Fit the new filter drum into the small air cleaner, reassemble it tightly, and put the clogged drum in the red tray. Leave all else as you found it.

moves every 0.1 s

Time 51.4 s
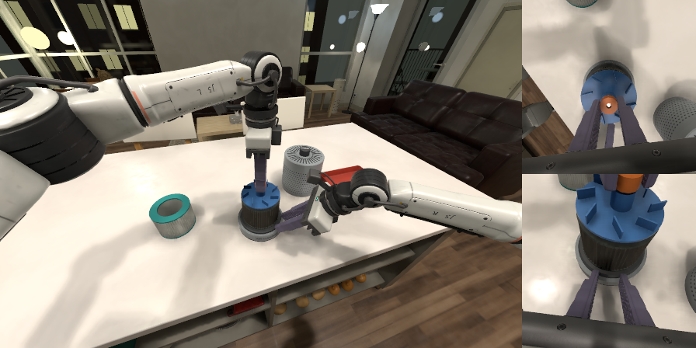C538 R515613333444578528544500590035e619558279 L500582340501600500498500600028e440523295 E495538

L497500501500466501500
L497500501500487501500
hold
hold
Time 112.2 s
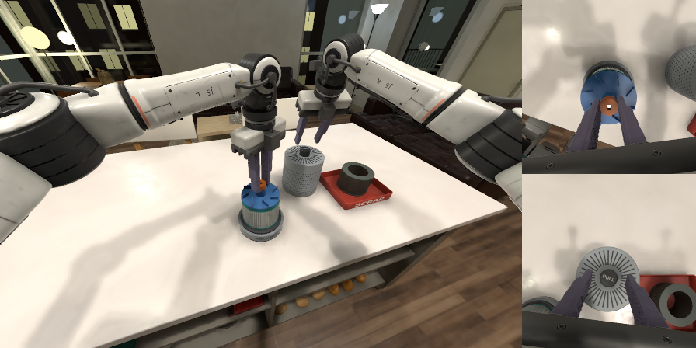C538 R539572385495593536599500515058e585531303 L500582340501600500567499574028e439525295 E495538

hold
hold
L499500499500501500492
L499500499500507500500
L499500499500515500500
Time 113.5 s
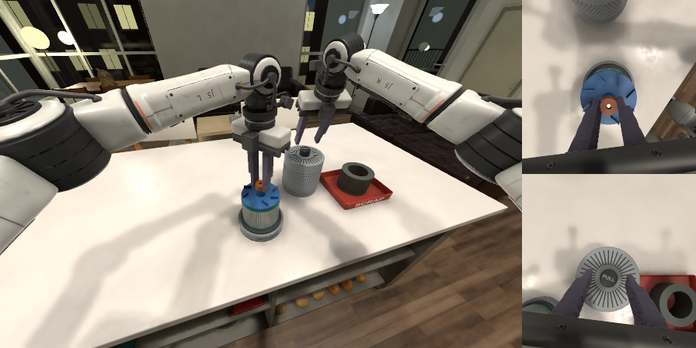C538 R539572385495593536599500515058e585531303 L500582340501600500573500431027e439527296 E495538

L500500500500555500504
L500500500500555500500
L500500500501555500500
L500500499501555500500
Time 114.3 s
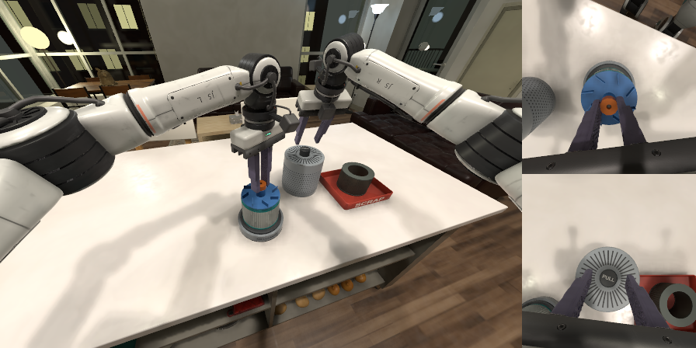C538 R539572385495593536599500515058e585531303 L500582340501600500425500434027e439529296 E495538

L500500499501556500500
L500500499501556500500
L500500499501555500500
L500500499501555500500
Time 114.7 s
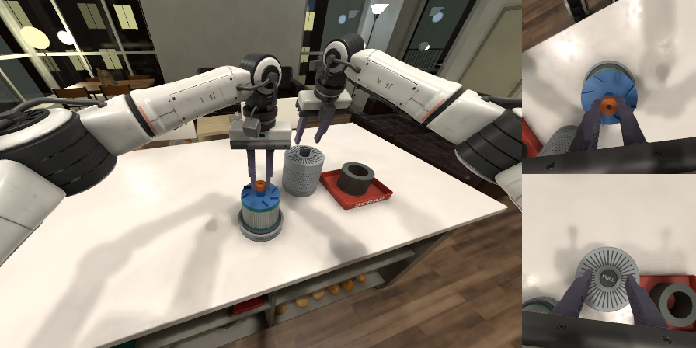C538 R539572385495593536599500515058e585531303 L500583340500600500401500512027e440529296 E495538

L500500499500556499500
L499500499500554499500
L499500499500536499500
L499500499500515500500
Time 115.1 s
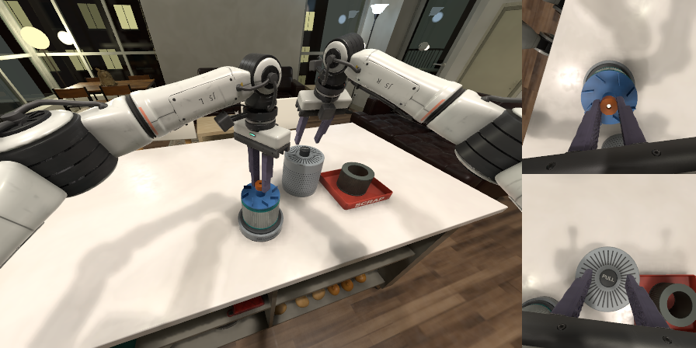C538 R539572385495593536599500515058e585531303 L500583340500600500427500568027e440530296 E495538

hold
hold
L500500500500500500500
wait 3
L500500500500500500511
hold
hold
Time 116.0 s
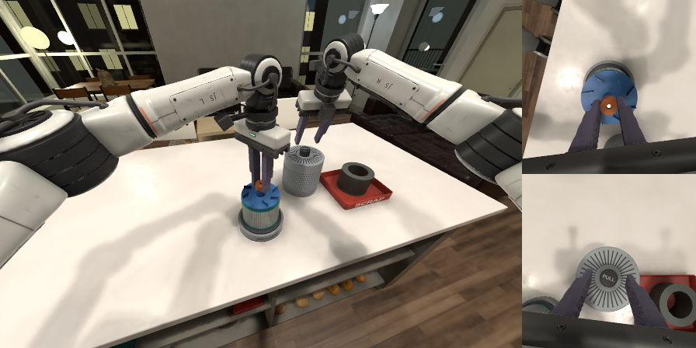C538 R539572385495593536599500515058e585531303 L500583340500600500428500570027e440530296 E495538

hold
hold
L499500499500494500500
L499500499500486499500
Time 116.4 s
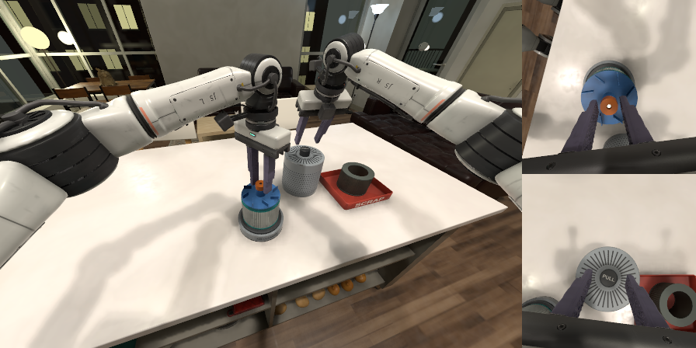C538 R539572385495593536599500515058e585531303 L500583340500600500426500567038e440530296 E495538

L499500499500473499500
L500500500499458500500
L500500500499448500500
L500500500500445500500
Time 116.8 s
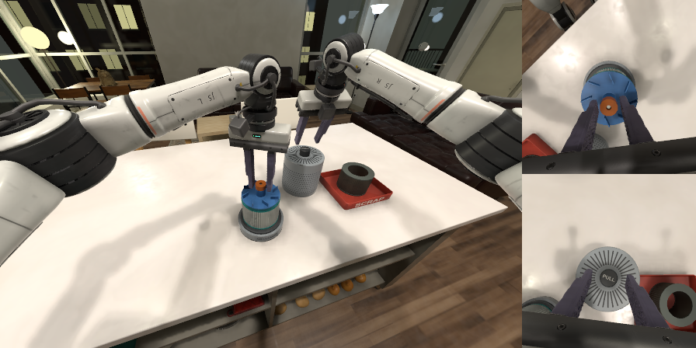C538 R539572385495593536599500515058e585531303 L500583339501600500401501516038e439529296 E495538

L500499500500445500500
L500499500499445500500
L500500500499445500500
L500501500500445500500
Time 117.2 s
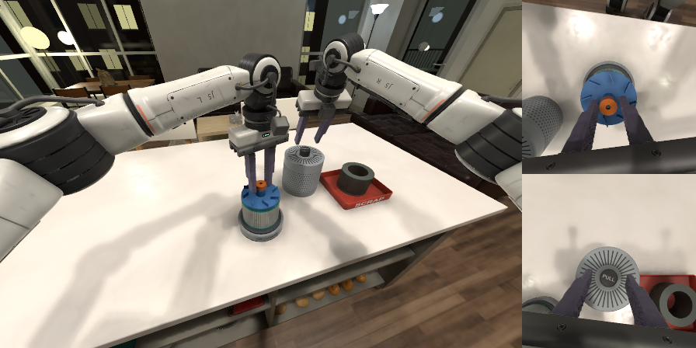C538 R539572385495593536599500515058e585531303 L500582339501600500422500438038e439529296 E495538

L500500500500445500500
L500500500499445500500
L500500500499445500500
L500500500500445500500
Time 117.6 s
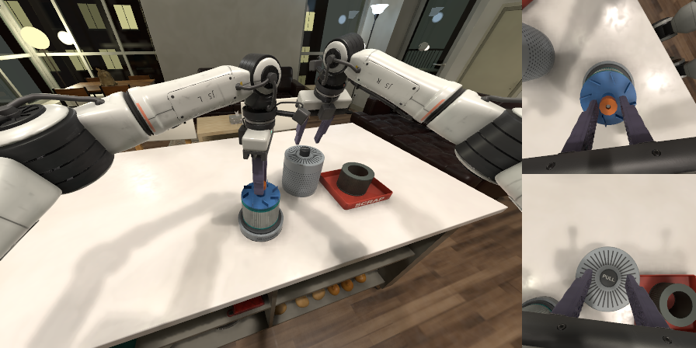C538 R539572385495593536599500515058e585531303 L500583339500600499493499400038e440528296 E495538

L500500500500445500500
L500500500500445500500
L500499500500445500500
L500499500500445500500
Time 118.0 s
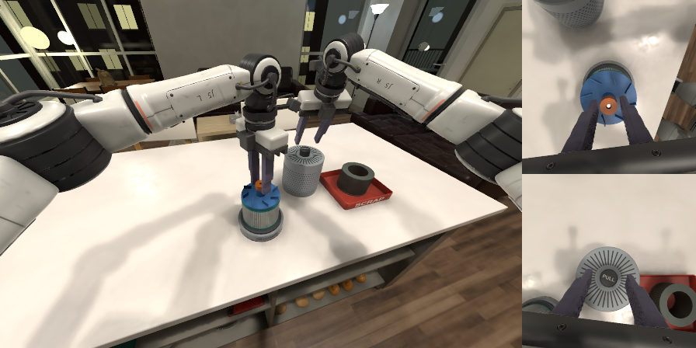C538 R539572385495593536599500515058e585531303 L500582339501600500569500428038e439527296 E495538

L500500500500445500500
L500500500500445500500
L500500500500445500500
L500500500499445500500
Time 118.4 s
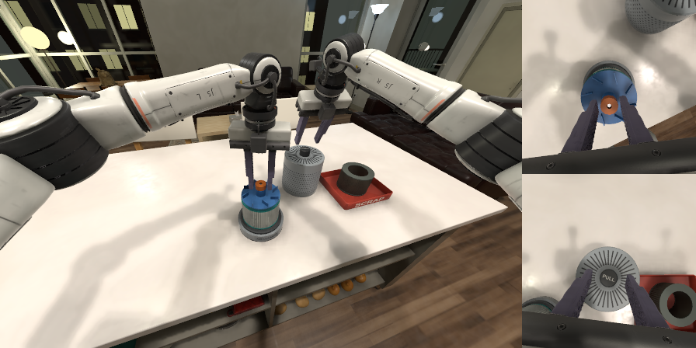C538 R539572385495593536599500515058e585531303 L500582339500600500600500503038e439526295 E495538

L500500500499445500500
L500500500500446500500
L500500500500460500500
L500500500500481500500
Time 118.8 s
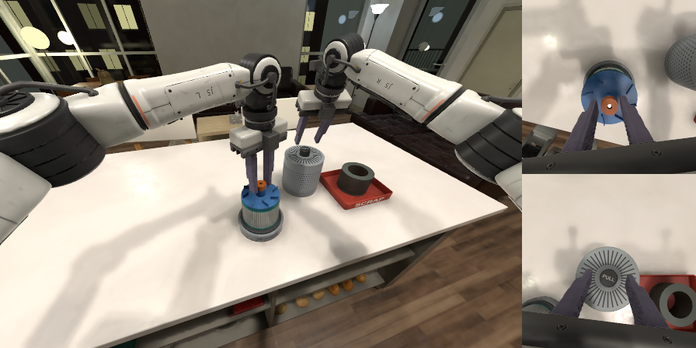C538 R539572385495593536599500515058e585531303 L500582339501600500572500570038e439525295 E495538

hold
hold
L500500500500501500483
hold
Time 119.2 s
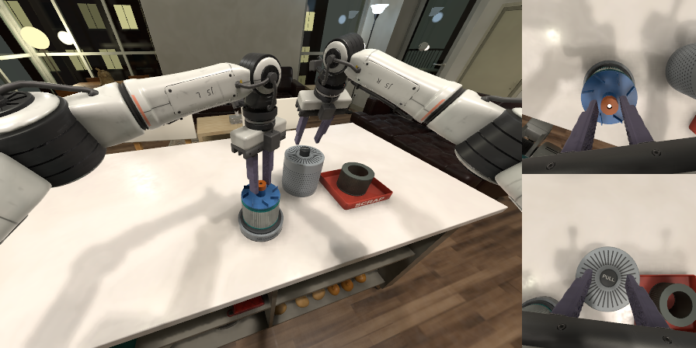C538 R539572385495593536599500515058e585531303 L500582339501600500569500573038e439525295 E495538

hold
hold
hold
L499500499500505500500
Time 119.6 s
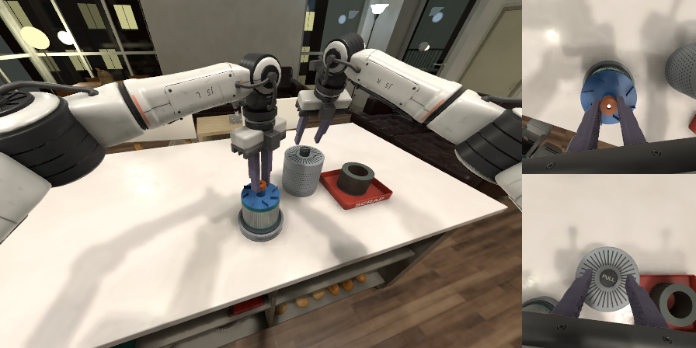C538 R539572385495593536599500515058e585531303 L500582340501600500569499572027e439525295 E495538

L499500499500512500493
L499500499500527500504
L499500499500543500500
L499500499500552500500
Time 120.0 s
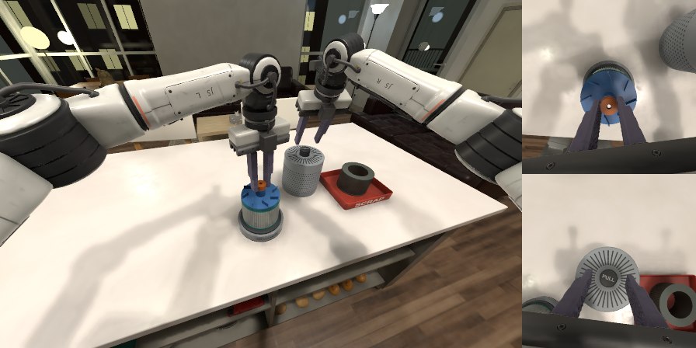C538 R539572385495593536599500515058e585531303 L500582340501600500591499541027e439525295 E495538

L499500499501555500500
L499500499501556500500
L499500499500556500500
L499500499500556500500
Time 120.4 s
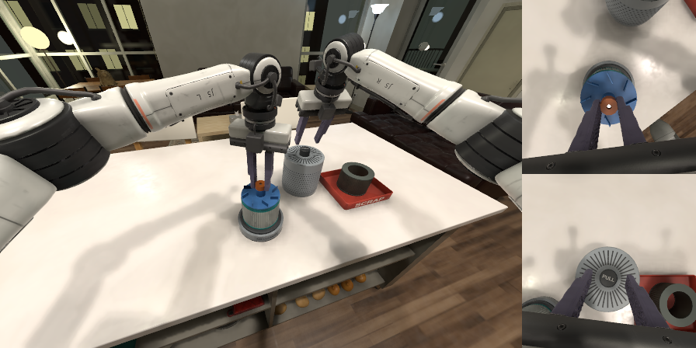C538 R539572385495593536599500515058e585531303 L500582340501600500592499460027e439526296 E495538

L499500499500556500500
L499500499500556500500
L500500499500556500500
L500500499501556500500
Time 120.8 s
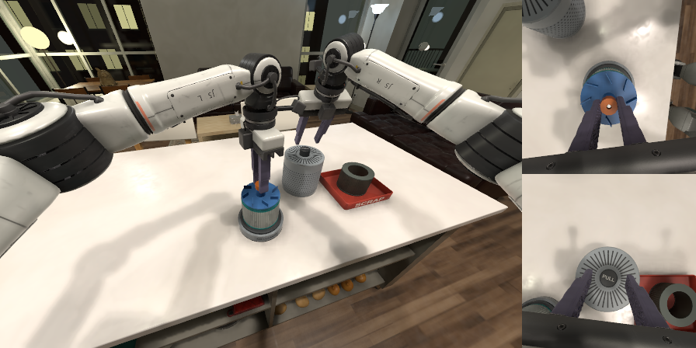C538 R539572385495593536599500515058e585531303 L500582340500600500532500405027e440527296 E495538

L500500499501556500500
L499500499500556500500
L499500499500556500500
L500500499501556500500
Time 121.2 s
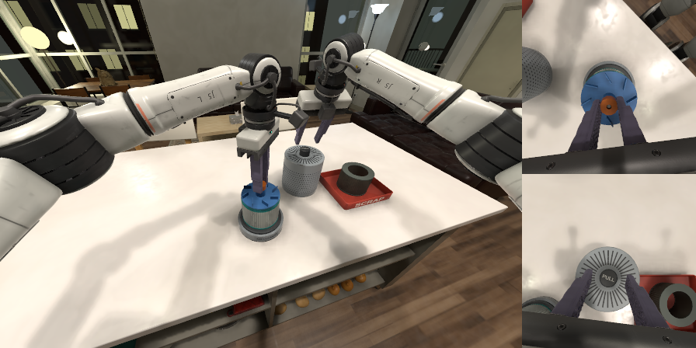C538 R539572385495593536599500515058e585531303 L500582340501600500452500412027e439528296 E495538

L500500499501556500500
L500500499501556500500
L500500499501556500500
L499500499501556500500
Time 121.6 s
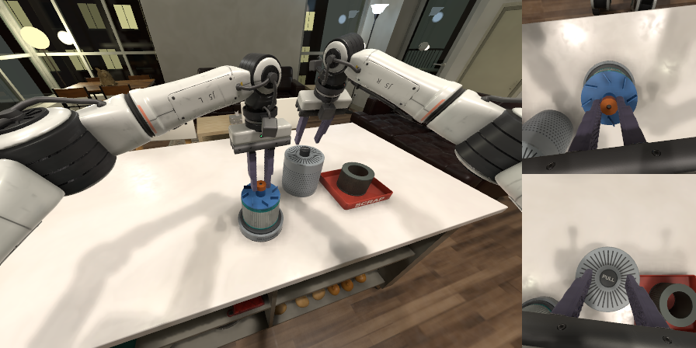C538 R539572385495593536599500515058e585531303 L500583340500600500403500477027e440529296 E495538

L499500499501556500500
L499500499500555500500
L499500499500555500500
L499500499500542499500
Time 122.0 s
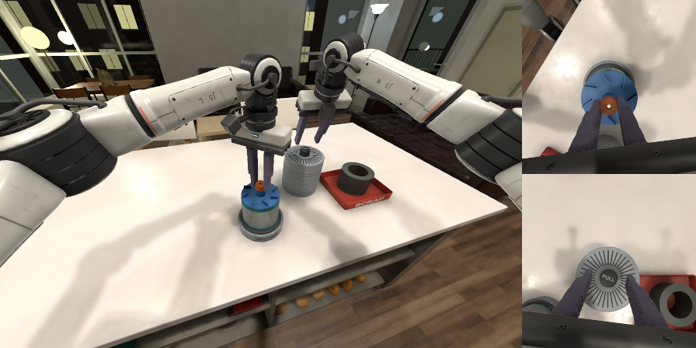C538 R539572385495593536599500515058e585531303 L500583340500600500417500556027e440529296 E495538

L499500499500519500500
L499500499500505500500
hold
L500500500
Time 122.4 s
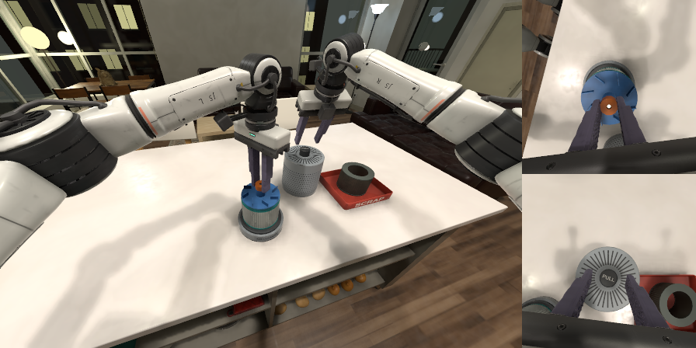C538 R539572385495593536599500515058e585531303 L500583340500600500428500569027e440530296 E495538

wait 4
L500500500500500500511
hold
hold
hold
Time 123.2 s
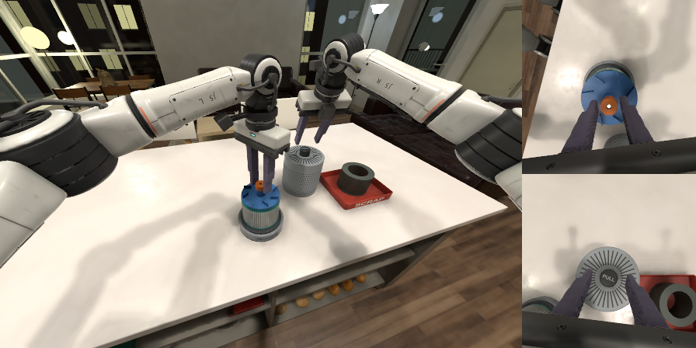C538 R539572385495593536599500515058e585531303 L500583340500600500428500569038e440530296 E495538

R500501500 L500500500500496500500
R500505501 L499500499500489500500
R500510501 L499500499500477500500
R500515502 L500500500500461499500
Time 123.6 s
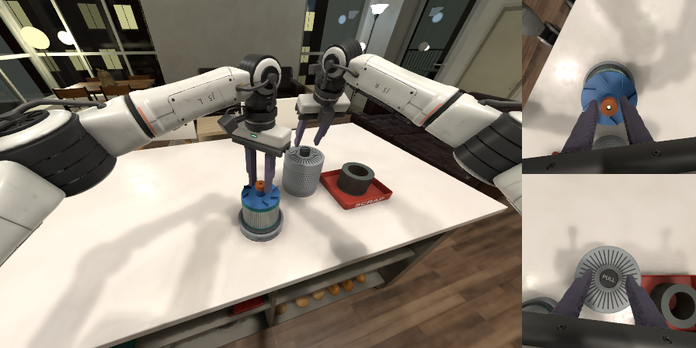C538 R539575385495593536599500515058e585533303 L500583339501600500412500548038e440530296 E495538

R500518502 L500500500500450499500
R500518501 L500500500499445500500
R500514501500501500500 L500500500499445500500
R500509501 L500500500499445500500
